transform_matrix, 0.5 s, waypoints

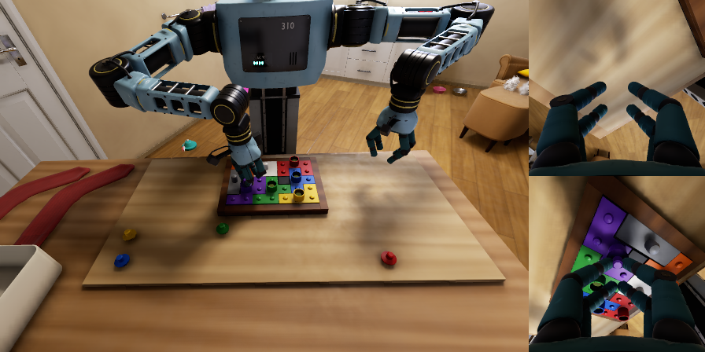R 395 -76 79, -8 12 -99, -85 -53 0, 10, tips 19 -12 131, 19 14 131, -19 9 129, -19 -7 129. L 356 293 118, -3 3 -100, -68 -73 0, 28, tips 19 22 131, 19 -22 131, -19 -22 131, -19 22 131. Base. Camera 881 -23 522, -74 -3 -67, 0 100 -4
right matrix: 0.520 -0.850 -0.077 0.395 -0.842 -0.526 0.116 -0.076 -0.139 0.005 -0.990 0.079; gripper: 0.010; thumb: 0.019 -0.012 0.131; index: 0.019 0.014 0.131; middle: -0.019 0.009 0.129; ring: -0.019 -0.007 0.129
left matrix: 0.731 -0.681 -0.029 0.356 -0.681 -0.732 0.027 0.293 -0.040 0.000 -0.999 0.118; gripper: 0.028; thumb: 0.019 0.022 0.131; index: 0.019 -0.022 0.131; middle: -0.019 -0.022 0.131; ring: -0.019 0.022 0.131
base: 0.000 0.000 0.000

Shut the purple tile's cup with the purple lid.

right matrix: 0.528 -0.846 -0.077 0.395 -0.837 -0.533 0.122 -0.076 -0.144 0.000 -0.990 0.078; gripper: 0.015; thumb: 0.019 -0.015 0.131; index: 0.019 0.017 0.131; middle: -0.019 0.013 0.129; ring: -0.019 -0.011 0.129
left matrix: 0.933 -0.352 -0.073 0.374 -0.351 -0.936 0.026 0.226 -0.078 0.001 -0.997 0.117; gripper: 0.020; thumb: 0.019 0.019 0.130; index: 0.019 -0.016 0.130; middle: -0.019 -0.016 0.130; ring: -0.019 0.016 0.130
